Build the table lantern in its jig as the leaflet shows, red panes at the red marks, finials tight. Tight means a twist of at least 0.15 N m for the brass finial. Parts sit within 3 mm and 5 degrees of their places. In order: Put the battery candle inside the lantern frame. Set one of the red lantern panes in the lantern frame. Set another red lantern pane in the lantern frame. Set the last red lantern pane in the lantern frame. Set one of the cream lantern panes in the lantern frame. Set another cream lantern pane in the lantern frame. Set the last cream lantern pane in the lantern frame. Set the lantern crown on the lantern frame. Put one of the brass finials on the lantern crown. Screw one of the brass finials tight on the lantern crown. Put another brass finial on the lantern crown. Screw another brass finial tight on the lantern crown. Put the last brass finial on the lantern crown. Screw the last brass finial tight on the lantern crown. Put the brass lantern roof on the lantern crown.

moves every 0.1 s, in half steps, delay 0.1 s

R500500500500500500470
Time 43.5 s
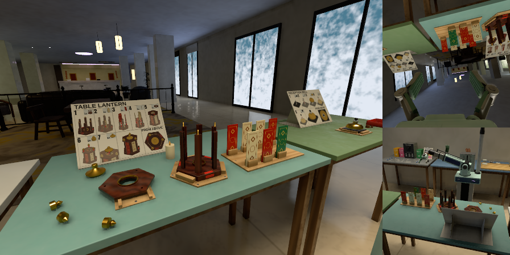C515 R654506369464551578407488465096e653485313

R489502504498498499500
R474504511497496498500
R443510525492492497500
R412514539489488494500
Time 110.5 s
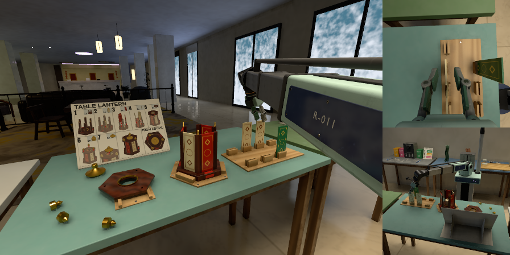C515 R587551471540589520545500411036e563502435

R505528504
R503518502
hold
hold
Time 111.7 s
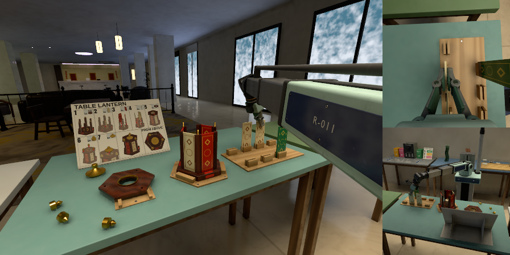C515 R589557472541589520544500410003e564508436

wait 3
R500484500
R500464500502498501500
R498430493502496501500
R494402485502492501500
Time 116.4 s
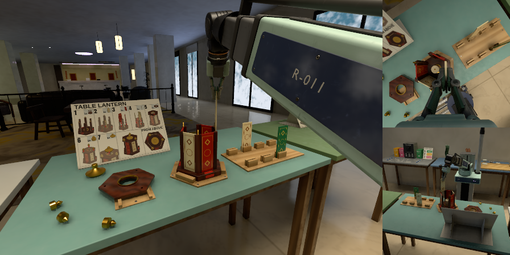C515 R523515416503589545600500493003e527474368

hold
R500514500
R500534500
R500566500
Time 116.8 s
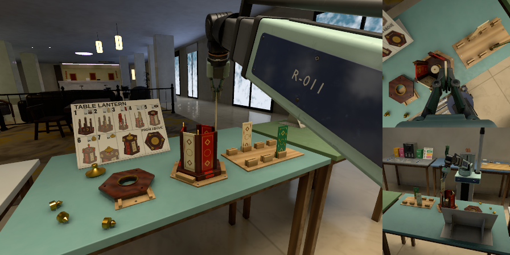C515 R523517416503589545600500493003e527475368

R500594500
R500614500
R500620500
R500612500
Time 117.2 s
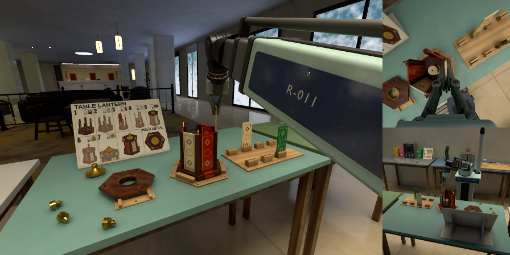C515 R523532416503589545600500493003e527486368

R500598500
R500574500
R500554500
R500538500
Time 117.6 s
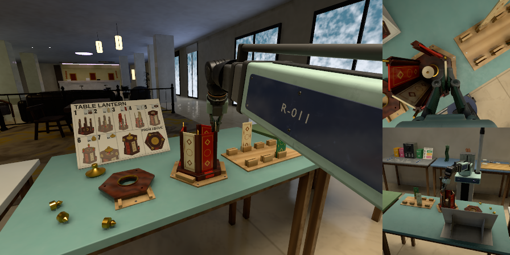C515 R523548416503589545600500493003e528500367

R500528500
R500518500
hold
hold
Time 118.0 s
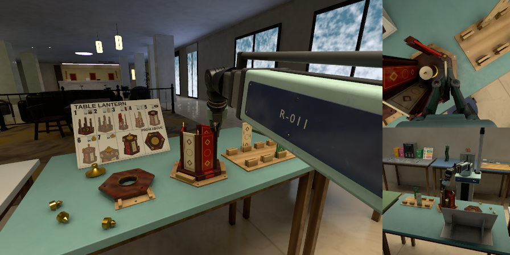C515 R523552416503589545600500493003e528505367

R500502500500500500516
R500498500
R500484497
R500464493
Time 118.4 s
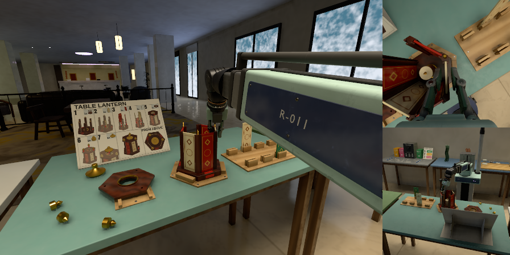C515 R523552416503589545600500493022e528505366

R505432494500506500500
R511408499500514500514
R523406515500526500500
R537424534498536499500
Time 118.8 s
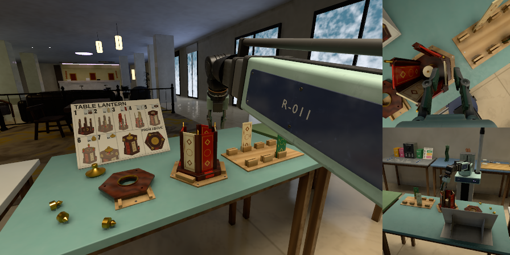C515 R524541415505589545599500489036e528497366

R551452555498544499500
R560474566497548500500
R565492573499548502500
R568502575500548500500
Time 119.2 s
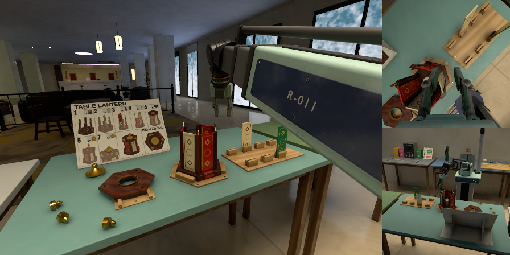C515 R532533424515590541594500465036e529488375

R570510579500548500500
R572514580498548499500
R574516582497548500500
R574516582500548500500
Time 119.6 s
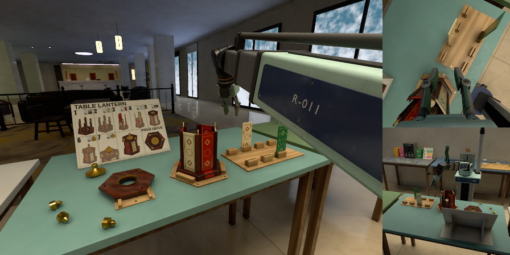C515 R544534437526590535581500441036e533488391

R574518582500548500500
R572520580500548500500
R572524578499546502500
R567526574499542502500
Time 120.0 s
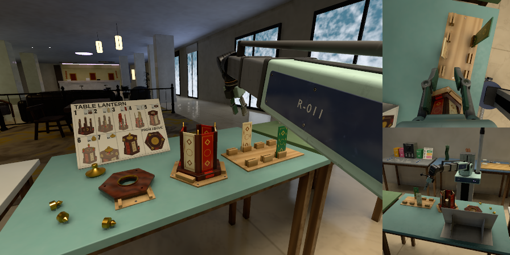C515 R556537450534590526562500421036e539490408

R557530561500534500500
R542532544500524500500
R526530525
R516528512500506500500
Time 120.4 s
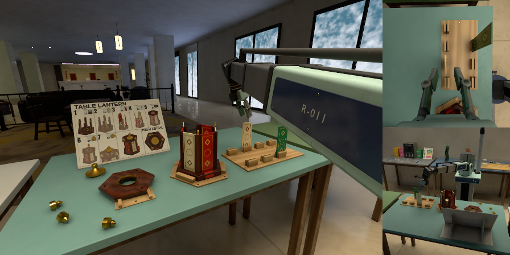C515 R565542460537591519546500411036e545494423

hold
hold
R500502500
hold
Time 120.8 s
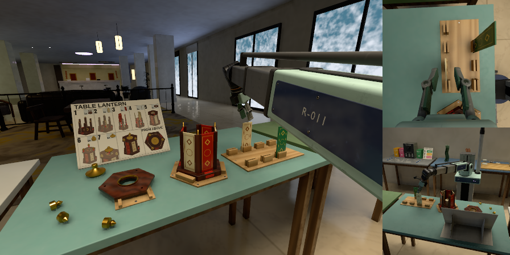C515 R566545461538591519544500410036e546497425

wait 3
R502514501
R505528504
R508542503
R509548504
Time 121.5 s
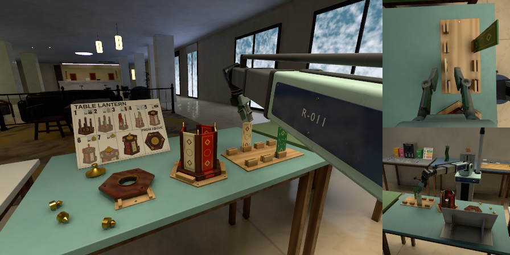C515 R567548461538591519544500410036e546498426

R509546504
R508540503
R506528502
R503518502
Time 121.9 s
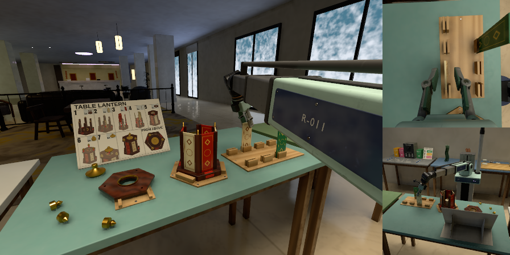C515 R568555462538591519544500410036e548505426

R502508501
R502504501
hold
R500502500500500500464
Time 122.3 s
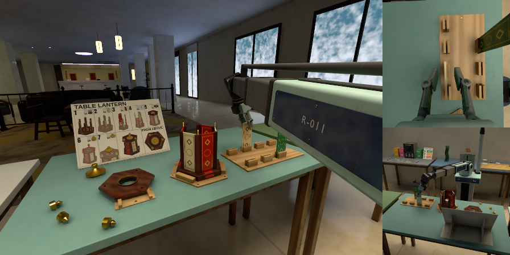C515 R569557462538591519544500410036e548507426

hold
hold
hold
hold
hold
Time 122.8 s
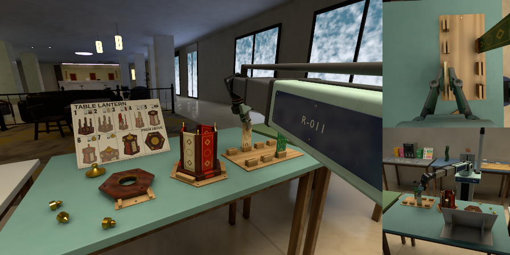C515 R569557462538591519544500410003e548507426

hold
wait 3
R500484500
R498462499
R491428496
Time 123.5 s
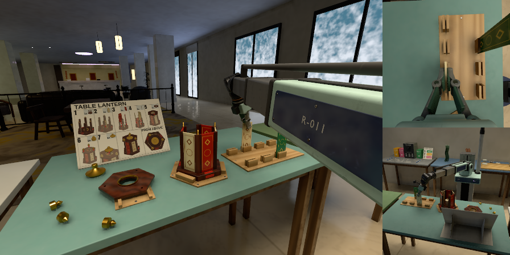C515 R569557462538591519544500410003e548507426

R477402490
R455388480
R435386473
R421392465
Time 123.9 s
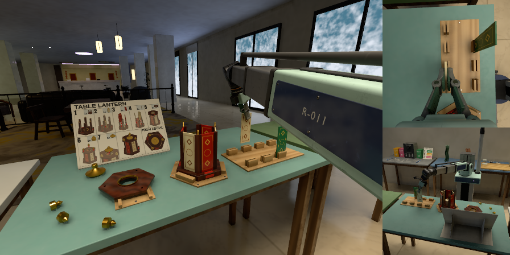C515 R565543461537591519545500410003e545495425

R412398460
R403408456
R395418453
R389430451
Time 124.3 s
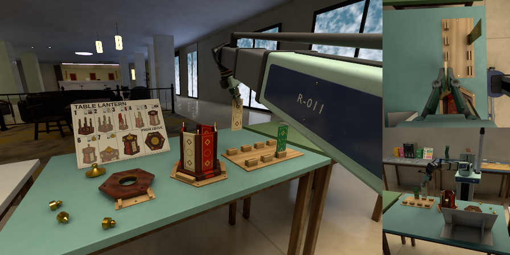C515 R551525454538591519545500410003e533480420

R383438448
R379446448
R377452446
R376458445
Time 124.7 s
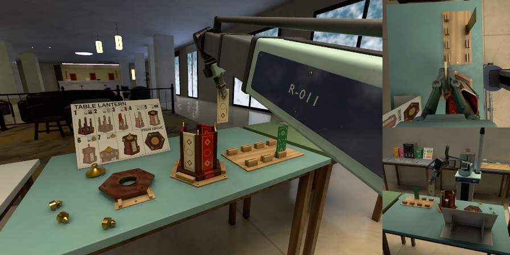C515 R533514446538591519545500410003e517470412

R376462445
R379466448
R391474452
R414490462
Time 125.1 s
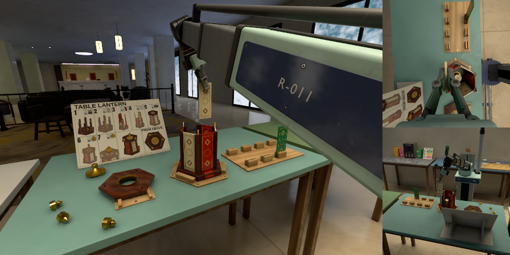C515 R515508438538591519544500410003e499464404

R439506474
R467518484
R485524493
R494520498
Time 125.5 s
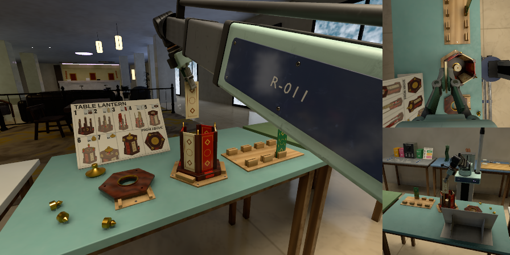C515 R500507432538591519544500410003e489464400

hold
R500504500
hold
hold
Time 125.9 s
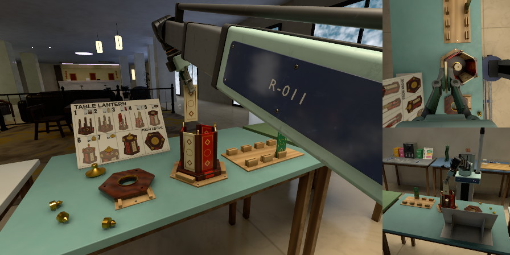C515 R500510432538591519544500410003e488466400

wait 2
R500502500
R500506500
R500510500
R500512500
R500514500
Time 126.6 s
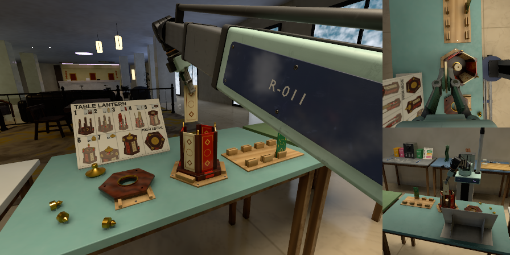C515 R500511432538591519544500410003e488467400

R502514501
R502514501
R502514501
R500514500
